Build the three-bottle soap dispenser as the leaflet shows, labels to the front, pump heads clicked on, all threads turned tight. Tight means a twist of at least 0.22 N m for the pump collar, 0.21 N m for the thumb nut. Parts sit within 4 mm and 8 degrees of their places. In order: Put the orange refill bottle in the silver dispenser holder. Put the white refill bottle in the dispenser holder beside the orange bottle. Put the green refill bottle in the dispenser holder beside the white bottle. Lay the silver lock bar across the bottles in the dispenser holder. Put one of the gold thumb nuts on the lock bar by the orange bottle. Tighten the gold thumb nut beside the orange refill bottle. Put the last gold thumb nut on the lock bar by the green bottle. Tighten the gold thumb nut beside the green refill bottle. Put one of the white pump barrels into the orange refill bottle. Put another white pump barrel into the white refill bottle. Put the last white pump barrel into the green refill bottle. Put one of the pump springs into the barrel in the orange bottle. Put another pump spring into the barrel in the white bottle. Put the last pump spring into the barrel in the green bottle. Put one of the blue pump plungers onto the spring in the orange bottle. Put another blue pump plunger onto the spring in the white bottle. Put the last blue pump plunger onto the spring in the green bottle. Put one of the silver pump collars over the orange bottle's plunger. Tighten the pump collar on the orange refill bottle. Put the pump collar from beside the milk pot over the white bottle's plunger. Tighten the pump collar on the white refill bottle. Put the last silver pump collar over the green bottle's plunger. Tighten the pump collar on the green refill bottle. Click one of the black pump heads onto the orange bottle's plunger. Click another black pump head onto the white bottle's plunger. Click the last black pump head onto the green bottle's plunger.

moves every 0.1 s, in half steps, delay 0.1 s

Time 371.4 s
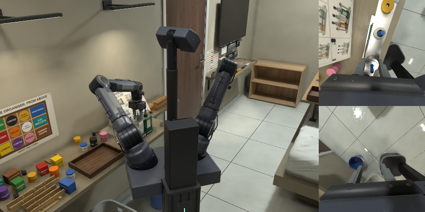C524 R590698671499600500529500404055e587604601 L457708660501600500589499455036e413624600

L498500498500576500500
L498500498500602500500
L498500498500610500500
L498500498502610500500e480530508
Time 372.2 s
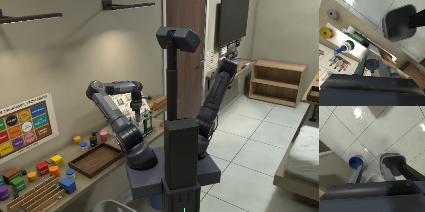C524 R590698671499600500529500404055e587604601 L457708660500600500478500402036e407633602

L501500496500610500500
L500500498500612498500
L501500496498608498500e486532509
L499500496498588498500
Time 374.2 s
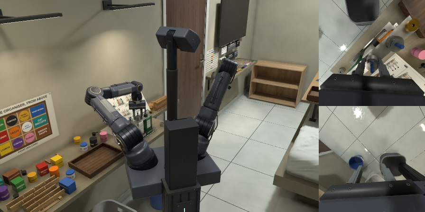C524 R590698671499600500529500404055e587604601 L457708660500600500400500492036e402642605

R439518517500468500500 L499480496500502500500
R417526525500456500500 L499458496
R390532533500442500500 L498424498
R379536537502434500500 L497408495498498500508
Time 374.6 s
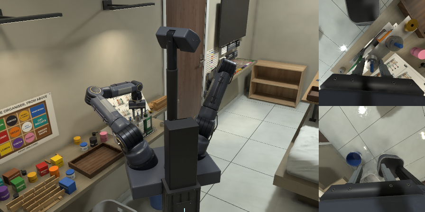C524 R579702675499600500548500412055e586606606 L457705660500600500400500493047e402640604

R372540542502430500500 L486412491498486500500e506466481
R375540540500430500500 L469428483500470500500e495468468
R373538540500430500500 L443462469500442500500e477468446
R373538540502430500500 L421494458500420500500e468468430
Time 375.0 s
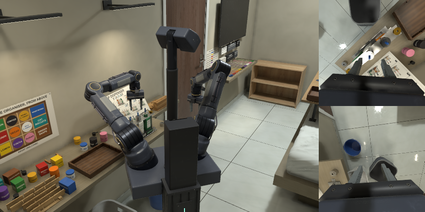C524 R554710683500600499583500444055e581612621 L454688659501600500401501483055e403633599

R375538540502432500500 L409512449498406500500e465468417
R377538539502432500500 L405516447498402500500e472468414
R377538539502432500500 L405516449498400502500e482466414
R375538540502432500500 L401516446498398502500e492464414
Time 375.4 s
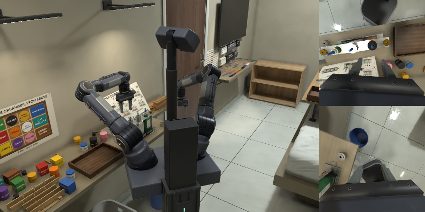C524 R528718692500600499599500490055e571623637 L437688650501600500430500429055e397626582

R385536538502438500500 L403514446500398502500e499466418
R401532532502444500500 L403514446500398500500
R428522521502460500500 L403514446500398500500
R456512513502476500500 L405514449498400502500
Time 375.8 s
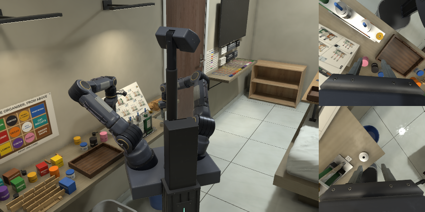C524 R505726699500600500594500534055e556637648 L417692639501600500495500400055e396618565

R480504506502488500500 L405514449498400502500
R495502503 L405514449498398502500
L405514447500400502500e511488468
L411512450500404502500
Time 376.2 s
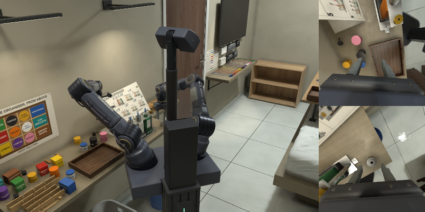C524 R498728701500600500589500545055e551640650 L397695629501600499562499422055e401612554

L418512454500414500500
R502498498 L434510463500430500500
L455506474500450502500
L473502484500468502500
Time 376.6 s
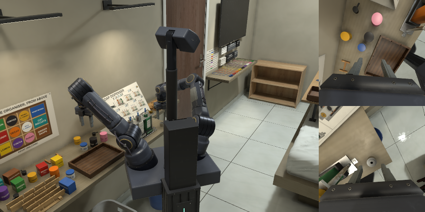C524 R498728701500600501589500545055e551640650 L380698619501600500596499471055e402611550

L488500491
L497500495500496500500
hold
hold
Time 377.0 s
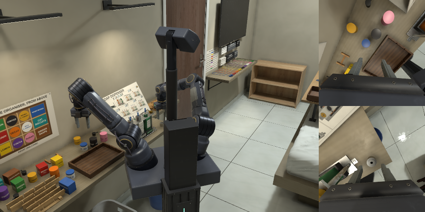C524 R498728702500600501589500545055e551640650 L376699618501600500599499486055e402611550

hold
hold
R502498498 L504498499
R504498499 L506498499
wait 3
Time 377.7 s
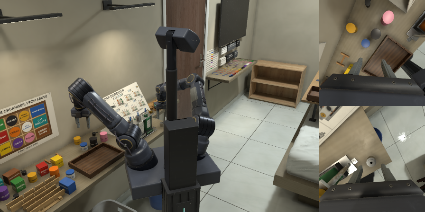C524 R499728702500600501589500545055e551640650 L377699618501600500599499486055e402611550

R502514498
R502534498
R501552496498500500500
R501558496
R500552498
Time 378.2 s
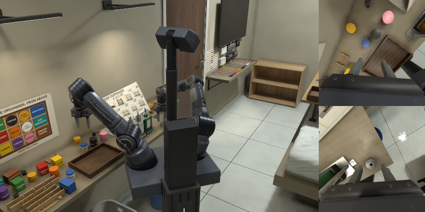C524 R499734701500600500589500545055e550643651 L377699618501600500599499486055e402611550

R500542498500500502460e501532513
R500524498500500502460
R502508498500500500460
hold
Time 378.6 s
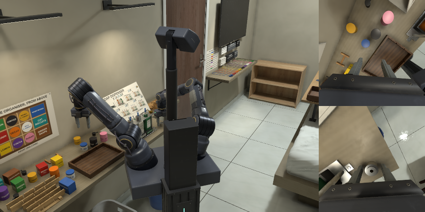C524 R499743701500600499589501545055e550649654 L377699618501600500599499486055e402611550

R500498498500500500460
R500498498500500502490
R500494498500500502490
R502478498500500500490
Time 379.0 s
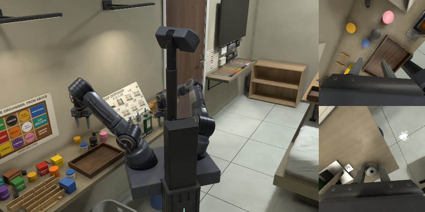C524 R498743701500600499589500545037e550649654 L377699618501600500599499486055e402611550

R502460498
R502432498
R500414498
R501402496
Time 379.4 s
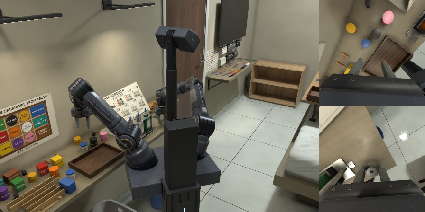C524 R499736701500600499589500545037e551645652 L377699618501600500599499486055e402611550

R503406497
R502400498500498500500
R497406495500490500500
R488420487500468500500e501478488
